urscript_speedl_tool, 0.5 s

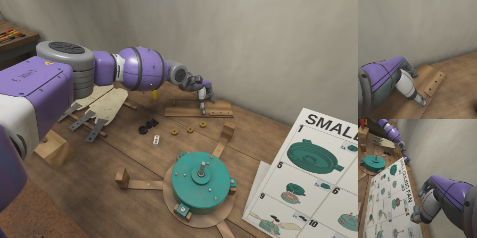R 478 168 55, 0 100 0, -34 0 94, 16, tips 17 25 106, 17 69 108, 6 44 74, -10 40 66. L 123 465 513, 37 90 -24, -53 -1 -85, 46, tips 11 -3 126, 16 -82 129, 6 -45 63, -10 -43 56. Base. Head 32 47. Camera 489, 0 73 68, 100 0 0

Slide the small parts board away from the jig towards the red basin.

speedl(in_tool([0.000, 0.000, 0.000, 0.00, 0.00, 0.00]), a=5) # right
rq_move(212) # right
set_thumb([0.000, 0.000, 0.000]) # right
set_index([0.000, 0.000, 0.000]) # right
set_middle([0.000, 0.000, 0.000]) # right
set_ring([0.000, 0.000, 0.000]) # right
speedl(in_tool([0.118, 0.002, 0.062, 0.01, 0.24, -0.01]), a=5) # left
rq_move(128) # left
set_thumb([0.000, 0.011, -0.001]) # left
set_index([0.000, -0.011, -0.003]) # left
set_middle([0.000, 0.002, 0.002]) # left
set_ring([0.000, 0.001, 0.003]) # left
set_base([0.000, 0.000, 0.000])
set_head([0.00, 0.00])
